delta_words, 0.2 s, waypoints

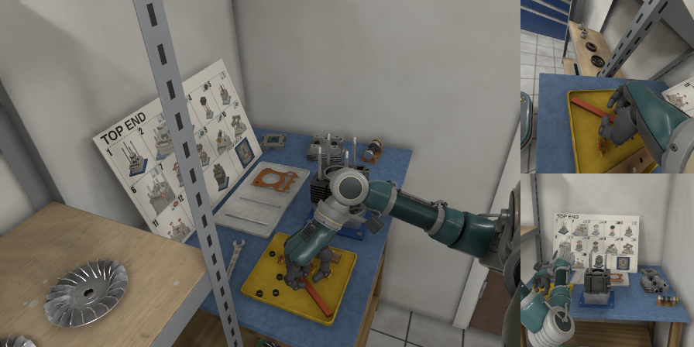R 35 625 490, -3 99 -16, -90 -9 -42, 8, tips 17 31 106, 18 63 108, 6 44 75, -10 40 66, -22 40 60. Base. Camera 1443, -6 57 82, 99 10 0

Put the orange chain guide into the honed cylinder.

R down 8 near 3 tipnear 1 close 1t500499500i500500499m500500500r500500500l500500500 B500500500
